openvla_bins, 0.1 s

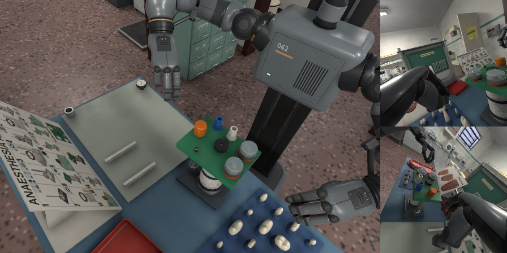R -57 -109 657, -9 68 73, 18 73 -66, 62, tips 17 8 124, 27 86 125, 6 86 124, -13 40 67. L 224 162 519, -61 37 70, 74 -4 67, 0, tips 15 -38 123, 24 -49 124, 6 -50 124, -13 -51 121. Base. Camera 723, 7 -63 -77

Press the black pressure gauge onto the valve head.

113 120 133 130 128 129 165 128 128 128 128 128 128 128 128 128 128 128 128 128 128 128 128 128 128 0 128 128 128 128 128 128 128 128 128 128 128 128 128 128 128
